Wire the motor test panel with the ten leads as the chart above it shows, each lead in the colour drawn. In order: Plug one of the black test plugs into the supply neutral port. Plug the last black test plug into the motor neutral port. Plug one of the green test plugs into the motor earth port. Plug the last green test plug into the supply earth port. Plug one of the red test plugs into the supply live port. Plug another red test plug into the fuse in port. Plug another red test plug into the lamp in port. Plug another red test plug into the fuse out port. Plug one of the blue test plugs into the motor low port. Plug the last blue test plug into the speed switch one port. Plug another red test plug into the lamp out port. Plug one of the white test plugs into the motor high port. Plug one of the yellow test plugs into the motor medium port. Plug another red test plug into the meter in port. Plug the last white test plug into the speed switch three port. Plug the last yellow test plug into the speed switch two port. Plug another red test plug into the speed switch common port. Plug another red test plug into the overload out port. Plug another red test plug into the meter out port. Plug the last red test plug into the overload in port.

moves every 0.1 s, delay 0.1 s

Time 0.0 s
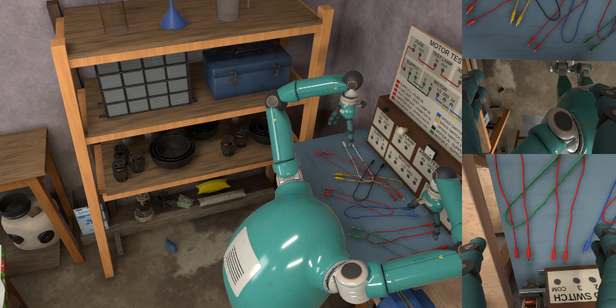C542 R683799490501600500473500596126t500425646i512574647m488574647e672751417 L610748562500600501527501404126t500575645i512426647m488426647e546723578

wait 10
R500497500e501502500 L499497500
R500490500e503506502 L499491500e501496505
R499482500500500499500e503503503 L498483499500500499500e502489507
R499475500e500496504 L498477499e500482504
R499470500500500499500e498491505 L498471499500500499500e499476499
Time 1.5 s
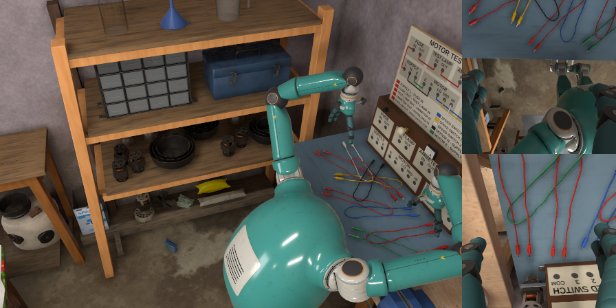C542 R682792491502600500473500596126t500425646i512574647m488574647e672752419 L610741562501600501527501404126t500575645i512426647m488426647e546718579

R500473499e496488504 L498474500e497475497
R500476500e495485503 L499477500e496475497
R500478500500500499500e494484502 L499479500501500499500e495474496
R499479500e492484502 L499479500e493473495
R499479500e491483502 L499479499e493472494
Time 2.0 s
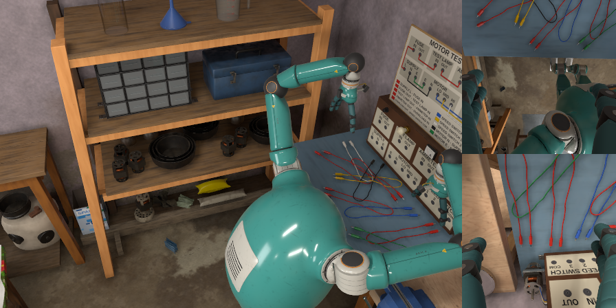C542 R682778490503600500473501596126t500425646i512574647m488574647e669744420 L609728562503600502528501404126t500575645i512426647m488426647e543704577

R499479500e489484503 L500479499e493471492
R500481500e488486504 L501481500e493470490
R501486500500500501500e486489505 L502484501499500501500e494470488
R502495501e484493505 L504492502e496472488
R502504501500500502500e490503505 L506500502500500502500e501483493
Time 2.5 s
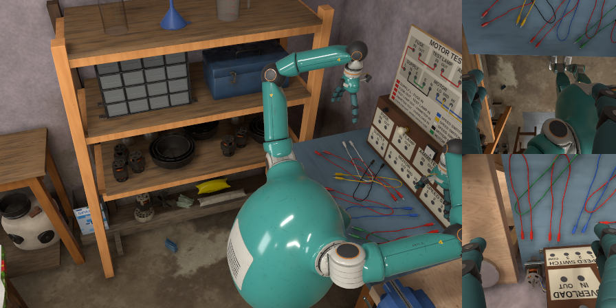C542 R682769490502600500474500596126t500425646i512574647m488574647e662737423 L609719562501600501527501404126t500575645i512426647m488426647e540688572

R501506501e497507504 L505503501500500501500
hold
R501496500 L500497500
hold
Rt500503500i500497500m500497500
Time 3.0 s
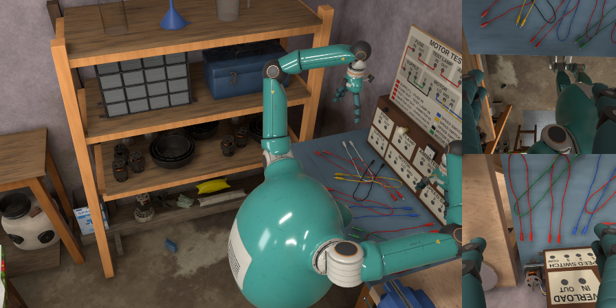C542 R683771491501600500474500596126t500425646i512574647m488574647e662739424 L611720562500600501527501404126t500575645i512426647m488426647e542687571

R500503500t500512500i500489500m500489500
R500508500i500488500m500488500e501500497
R500507500t500510499i500489499m500489499
Rt500507499i500490499m500490499
Rt500506500i500489500m500489500
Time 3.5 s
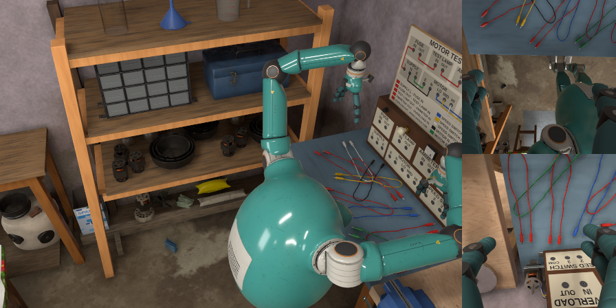C542 R683773490501600500473500596100t500440645i512557647m488557647e662739423 L611720562500600501527501404126t500575645i512426647m488426647e541687571

Rt500506500i500488500m500488500
Rt500506500i500487497m500487497
Rt500508500i500488493m500488493
Rt500508500i500486485m500486485
Rt500509498i500488487m500488487
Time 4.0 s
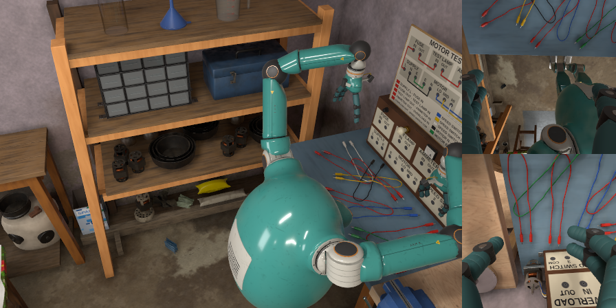C542 R683773490501600500473500596069t500450646i512536639m488536639e662739423 L611720562500600501527501404126t500575645i512426647m488426647e541687571

Rt500509494i500490492m500490492
Rt500509490i500490497m500490497
Rt500511487i500488499m500488499
Rt500511490i500495500m500495500
Rt500509494i500495500m500495500
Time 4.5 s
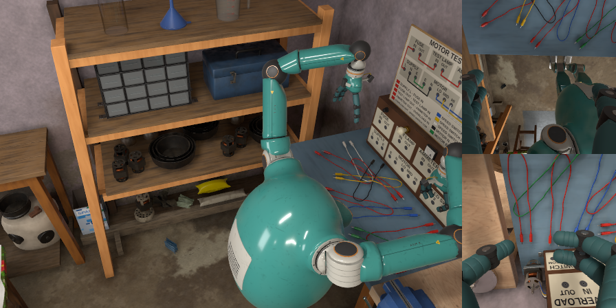C542 R683773490501600500474500596036t500467632i512521631m488521631e662739423 L611720562500600501527501404126t500575645i512426647m488426647e541687571

Rt500507498i500497500m500497500
Rt500506500
Rt500506500
Rt500507500
hold
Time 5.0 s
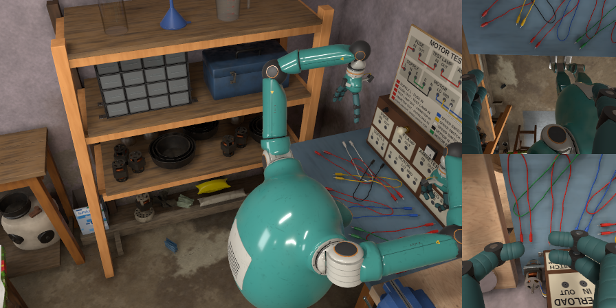C542 R683773490501600500473500596023t500478630i512518630m488518630e662739423 L611720562500600501527501404126t500575645i512426647m488426647e541687571

Rt500501500i500499500m500499500
Rt500502498i500497499m500497499 L500499501
Rt500500499i500499500m500499500 L500498502499501498500
Rt500502500i500501500m500501500 L500498503499501496500e494502502
Rt500501501 L501497504498501495500
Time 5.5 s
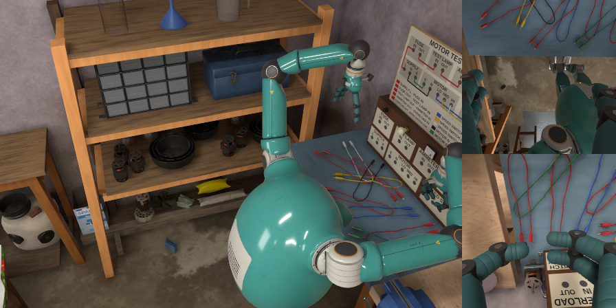C542 R683773490501600500474500596019t500480629i512516630m488516630e662739423 L611719563502600500527500404126t500575645i512426647m488426647e541688572

L501495505498502494500e492503503
L501493507497503492500e489504504
L502492508497503490500e487506505
L502492509497504489500e487508508
L503491510497505488500e486509509
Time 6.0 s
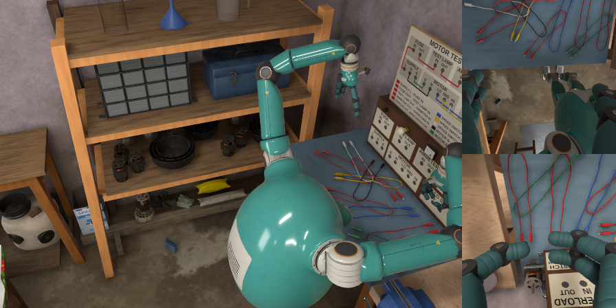C542 R683773490501600500473500596019t500481629i512518630m488518630e662739423 L612716567518598494520490403126t500575645i512426647m488426647e535691575

L503490511496505487500e485510509
L504490512496505486500e486512510
L505489512497506484500e486515512
L506487512497507483500e486516512
L507487513497507482500e488517513
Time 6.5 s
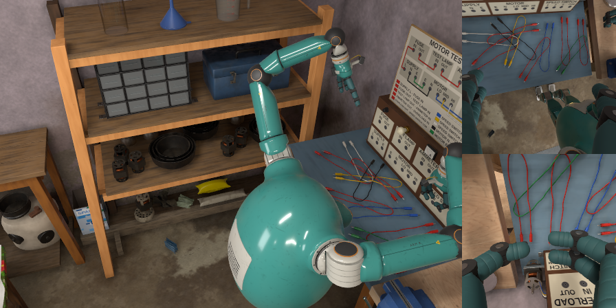C542 R683773490501600500474500596019t500481629i512518630m488518630e662739423 L615711572540590486507481402126t500575645i512426647m488426647e528696579

L509486513497508481500e490518514
L510485511498508481500e493519514
L511484510498508481500e496520515
L513484509499509480500e499521515
L515482508500509479500e501521515
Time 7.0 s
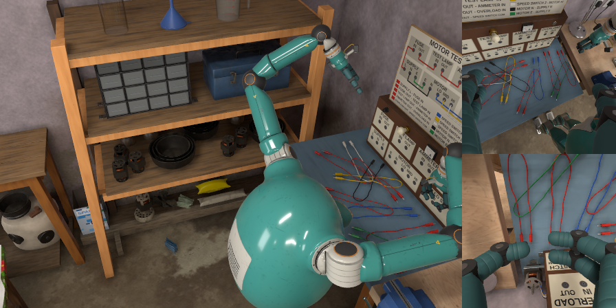C542 R683773490501600500473500596019t500481629i512518630m488518630e662739423 L622701578568568472482479404126t500575645i512426647m488426647e524708588

L516483506500509479500e505520515
L518480503500510479500e507519514
L519479499501510479500e511517513
L521477496502509479500e514515512
L523476492503508479500e518513512
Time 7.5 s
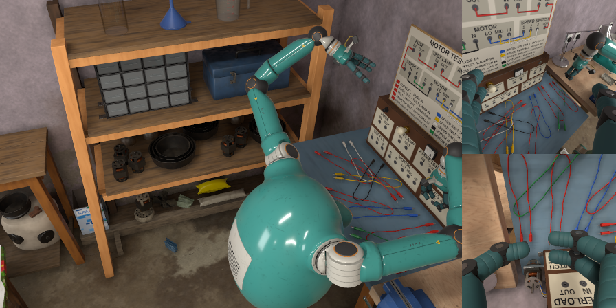C542 R683773490501600500473500596019t500481629i512518630m488518630e662739423 L631691579581542460460490409126t500575645i512426647m488426647e527716594

L528475486502509480500
L537478475498511483500e539509511
L545484467493511488500
L546488459490511493500
R500499500 L543493454489511497500
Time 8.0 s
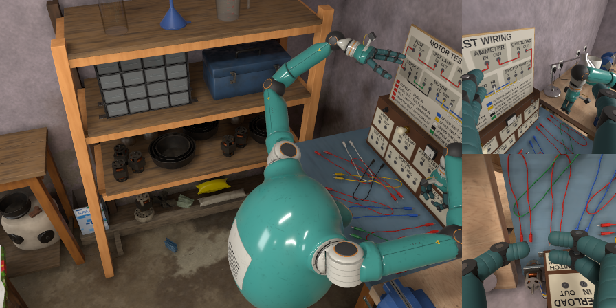C542 R683773490501600500474500596019t500481629i512518630m488518630e662739423 L650680566581516444443501418126t500575645i512426647m488426647e546722601

L538497448489512502500e553503496
L531504445492513509500e546494490
L519512450496513516500e536486487
L506514461499511519500e521481487
L501519471501509521500e515480487
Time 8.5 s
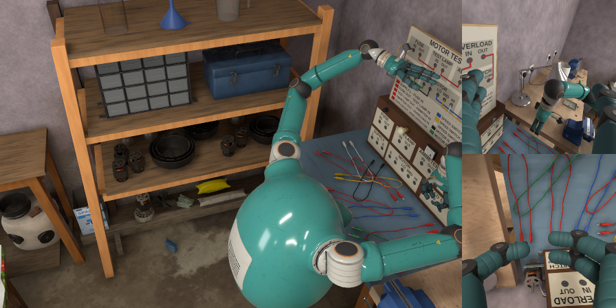C542 R683773490501600500474500596019t500481629i512518630m488518630e662739423 L665683536561521424427477435126t500575645i512426647m488426647e574719596

L496514476503507519500e511479487
L494512479504506518500e509479487
L494512482504505517500e507482488
L492509484504504515500e506481488
L490505487504503513500e502482489
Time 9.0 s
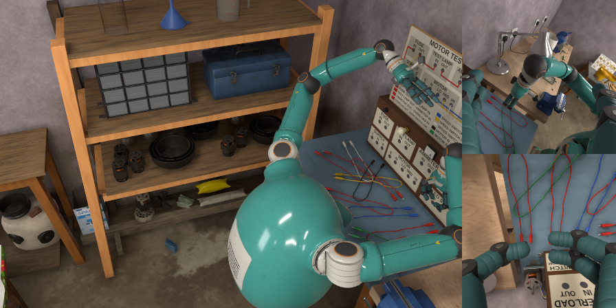C542 R683773490501600500473500596019t500481629i512518630m488518630e662739423 L662690526543543420432458440126t500575645i512426647m488426647e578708589

L491505490504502513500e503484489
L491503492504502511500e503483489
L492502493504502510500e501486490
L493502494504501508500e501488492
L494501496503500507500e499490494
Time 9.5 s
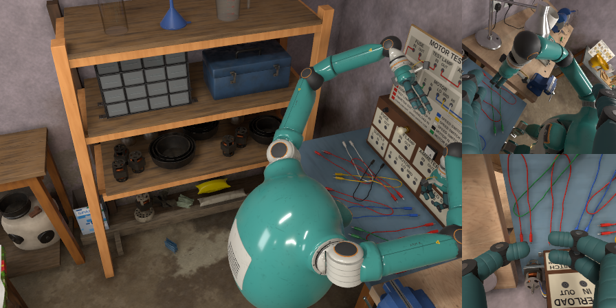C542 R683773490501600500474500596019t500481629i512518630m488518630e662739423 L657692521531556423439449439126t500575645i512426647m488426647e579701584

L494501497502500506500e499491495
L496500498502500504500e499493496
L497500499502500503500e501496496
Le500498497
hold
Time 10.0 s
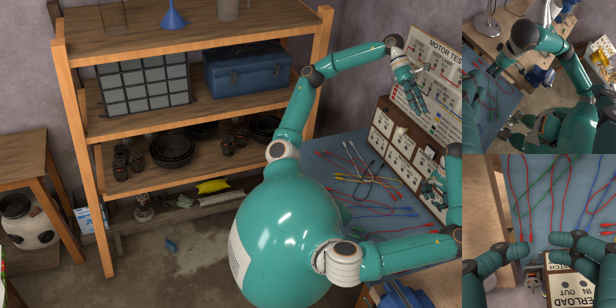C542 R683773491501600500473500596019t500481629i512518630m488518630e662739423 L654692520527560425443447437126t500575645i512426647m488426647e578697582

hold
hold
L499500500
hold
hold
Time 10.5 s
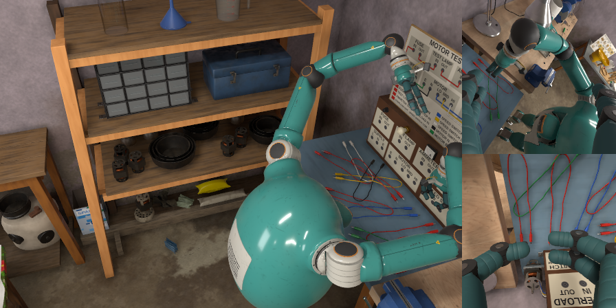C542 R683773490501600500473500596019t500481629i512518630m488518630e662739423 L654692520527560425443447437126t500575645i512426647m488426647e578697582

L498499489502501499500
L495499477505502497500
L492498463509503495500
L490497453511504494500
L489496447512505494500e504478475
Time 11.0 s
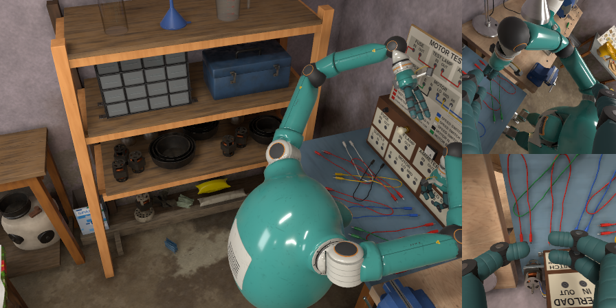C542 R683773491501600500473500596019t500481629i512518630m488518630e662739423 L651691507528567431437458434126t500575645i512426647m488426647e580693577

L489497445512505493500e504476471
L488497444513505492500
L489497444513505493500
L488497443513506493500
L488497444513505493500
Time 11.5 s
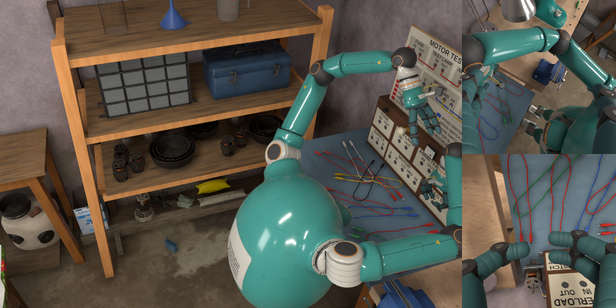C542 R683773490501600500474500596019t500481629i512518630m488518630e662739423 L645690477531578446427483434126t500575645i512426647m488426647e584681558

L488497444513505492500
L488497445512505492500e511489452
L489498448511505493500e512493451
L491499454510504494500e509496453
L492499464508504495500e506498461
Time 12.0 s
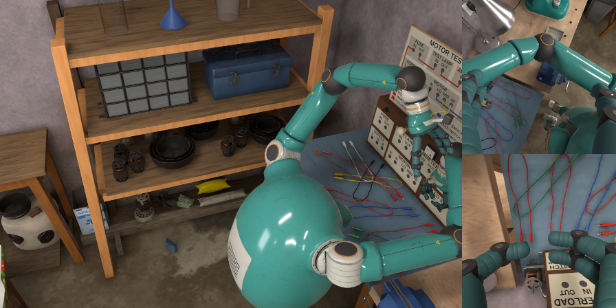C542 R683773490501600500474500596019t500481629i512518630m488518630e662739423 L640689452537584460421506439126t500575645i512426647m488426647e588675537

L494499475506503497500e503500472
L497498488
L499499497
hold
hold
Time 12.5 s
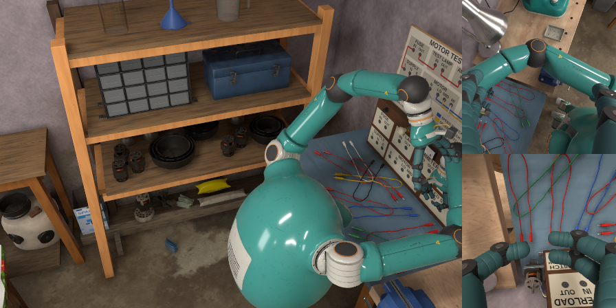C542 R683773490501600500474500596019t500481629i512518630m488518630e662739423 L638688443539585465420513442126t500575645i512426647m488426647e589674523

hold
B500502501
B501504502
L500500501 B502508503
B503511504
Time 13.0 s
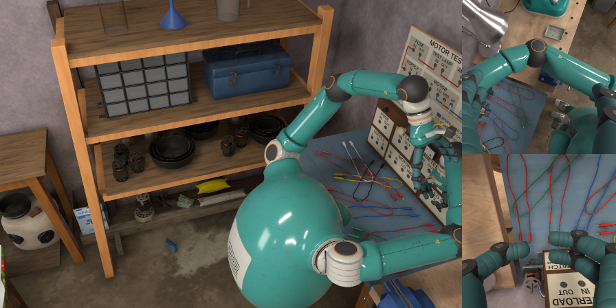C542 R682773492501600500473500596019t500481629i512518630m488518630e662739424 L638688444539585465420513442126t500575645i512426647m488426647e589674525

B503515506
B504518508
B504520509
B505523509
B505526510
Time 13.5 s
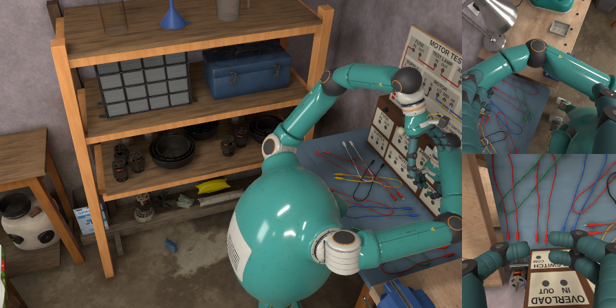C542 R681773506501600500470500595019t500481629i512518630m488518630e662739438 L638688457540585466422513439126t500575645i512426647m488426647e586674536

B506529512
B507530513
B507532513
B507534514
B507536515
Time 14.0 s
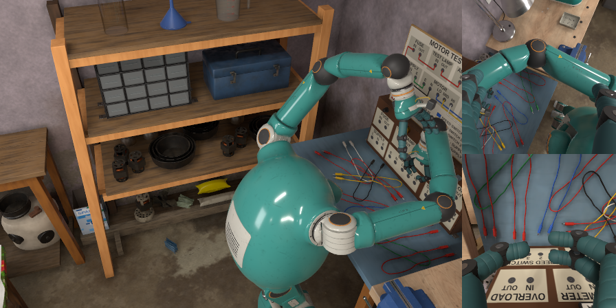C542 R678773526501600500466500594019t500481629i512518630m488518630e662739455 L637688475542585468424513436126t500575645i512426647m488426647e583674550

L499500501 B508538516
B508539516
B508539516
B508539516
B508540516
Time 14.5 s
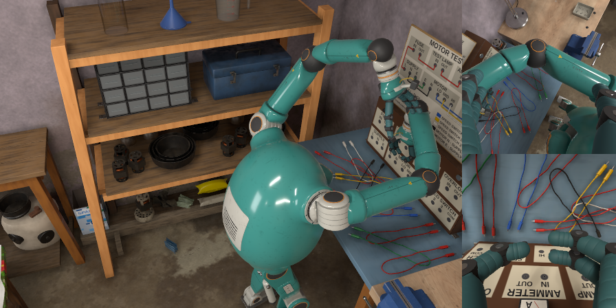C542 R672773557501600500460500592019t500481629i512518630m488518630e661739487 L634688504544585471429513431126t500575645i512426647m488426647e574674577

B508540517
B509540517
B509539516
B508538516
B507537515
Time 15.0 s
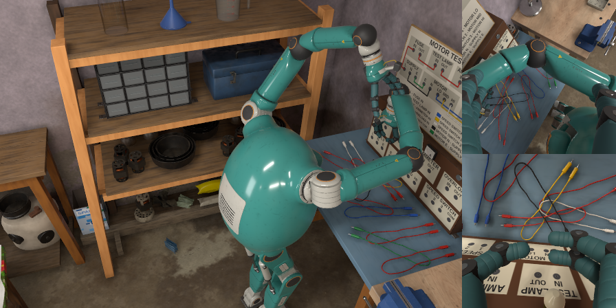C542 R664773586501600500455500589019t500481629i512518630m488518630e657739515 L630688530545585474433513427126t500575645i512426647m488426647e566674599

B507536515
B507534514
B507532513
B507530512
B506528512
